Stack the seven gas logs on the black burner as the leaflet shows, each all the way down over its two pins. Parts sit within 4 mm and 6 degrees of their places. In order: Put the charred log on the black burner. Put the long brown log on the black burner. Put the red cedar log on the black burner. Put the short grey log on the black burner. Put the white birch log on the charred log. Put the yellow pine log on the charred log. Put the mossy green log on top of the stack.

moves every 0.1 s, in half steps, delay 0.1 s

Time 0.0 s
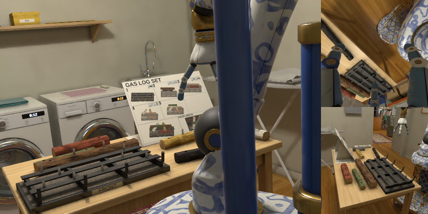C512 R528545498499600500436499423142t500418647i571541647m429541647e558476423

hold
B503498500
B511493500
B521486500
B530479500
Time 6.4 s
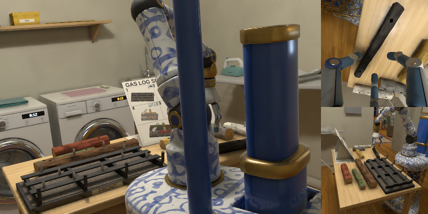C512 R536587563499600500465500594067t500458647i536521646m464521646e490482511

R502558504498500499500
R501562503
R500556500
R498548499
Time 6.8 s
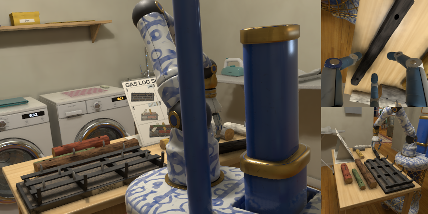C512 R536598564500600499465501594067t500458647i536521646m464521646e490487519

R499540497e501518524
R500534500e500518522
R500520500e501510513
hold
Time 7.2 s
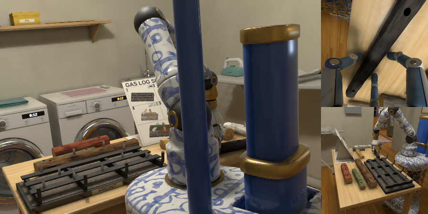C512 R536608564500600499465501594067t500458647i536521646m464521646e491491525

hold
hold
Rt500503500i498499501m502499501
Rt500508500i493496501m507496501
Rt500512500i490494500m510494500
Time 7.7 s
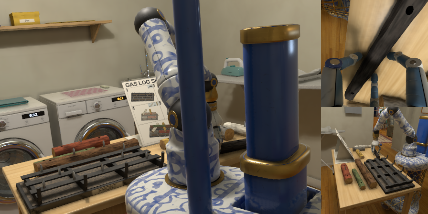C512 R536608564500600500465500594065t500460647i535521647m465521647e491491525

Rt500512500i489494500m511494500
Rt500503499i496497499m504498499
Rt500505498i495496498m505496498
R500498500t500508497i492494496m508494496
R500480500i493494497m507494497
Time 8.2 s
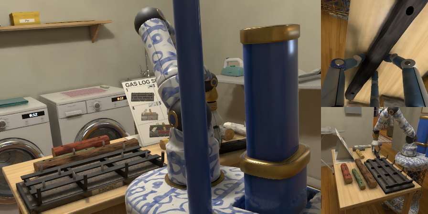C512 R536609564500600499465500594046t500467647i526516646m474516646e491491524

R496458500t500511497i493493497m507493497
R483436496m505493498
R467424488i496493498
R442430479m504493498e473462423
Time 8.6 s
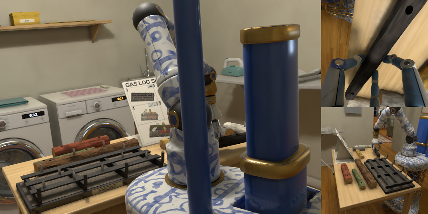C512 R534600563500600500465500594042t500468647i523515645m477515645e490487519

R420444472i493494497m507494497e471468417
R404462469e472474418
R399478465e478480424
R397488464e481486430
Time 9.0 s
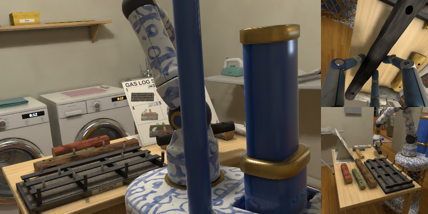C512 R519588558500600500465500594041t500468647i522515645m478515645e484479501

R397494464499496502500i495494498m504494498e482490436
R394494465499494502500
R396494466499494502500
R397494464499492502500
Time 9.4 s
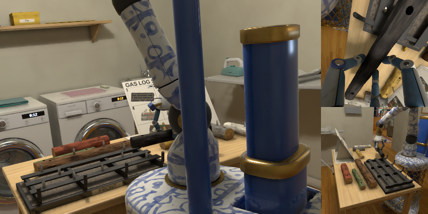C512 R493586549500600500463500593040t500468647i521515645m479515645e479477483

R397494464499490502500e479504451
R397494464499490502500
R396494466499492502500
R396494466499492502500
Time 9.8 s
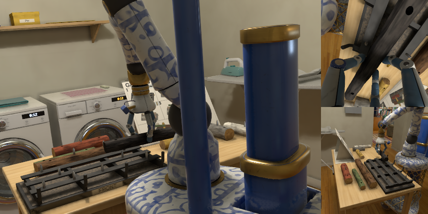C512 R474585542500600499457501590040t500468647i521515645m479515645e475478475

R394494465499490502500
R395496463499490502500e470518466
R397496464499492502500
R402500468499494502500
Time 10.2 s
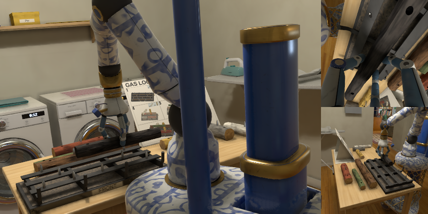C512 R449584533501600499451501587040t500468647i521515645m479515645e468482465

R412506470499494502500
R434512477
R458516487501498503500
R479510496
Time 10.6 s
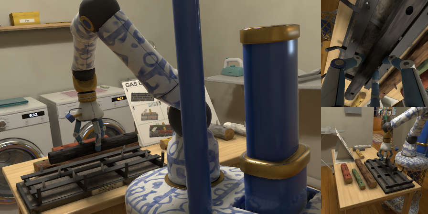C512 R433585528501600499448502586040t500468647i521515645m479515645e463485463

hold
hold
hold
R501504498
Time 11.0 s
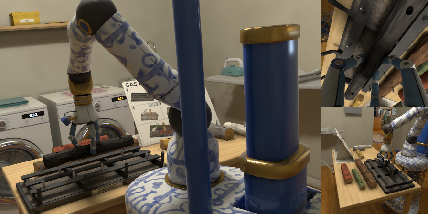C512 R431587527500600499448501585040t500468647i521515645m479515645e462486463

R502508497498498499500
R501512498
R500514500
R500516500e487510499
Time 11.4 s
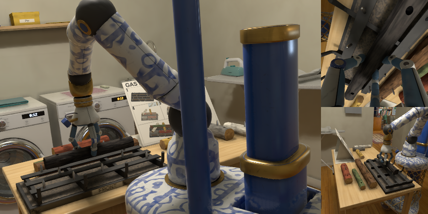C512 R431589527500600498447502585040t500468647i521515645m479515645e461487463

R500518500
R500518500
R502520501
R501518498
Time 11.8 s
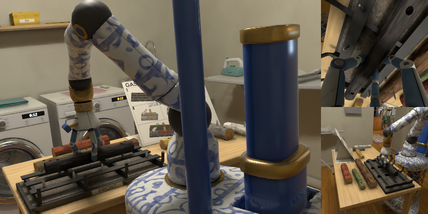C512 R431593527500600498447502585040t500468647i521515645m479515645e458489463

R498514499
R500506500
hold
hold
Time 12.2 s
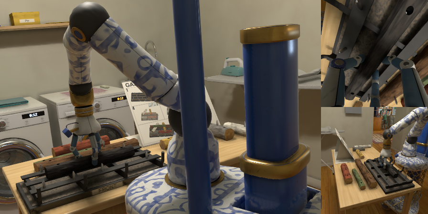C512 R431596527500600498447502585040t500468647i521515645m479515645e457490464

Rt500505499i498496499m502497499
Rt500499500i500499500m501500500
R500498500i501500500m499500500
R500494500t500499500i502501500m498501500
R498476506t500499500i502501500m497501500
R496456517t500498500i503501500m497501500
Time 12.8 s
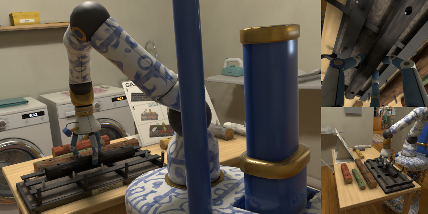C512 R431595527500600498447502585044t500465647i522516645m478516645e457490464

R491450540t500492500i510504501m490504501
R482452565t500487499i516507501m485507501
R477464583t500484499i519509501m481509501e471524548
R477478590t500489500i515507501m485507501e464534560
